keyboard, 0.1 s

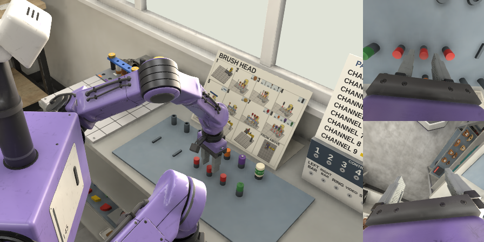R -5 668 402, 0 100 0, 3 0 100, 94. L 101 943 983, 0 100 1, -61 0 79, 41. Base. Camera 1001, 0 61 79, 100 0 0

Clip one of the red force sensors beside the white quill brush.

L> d1 f1
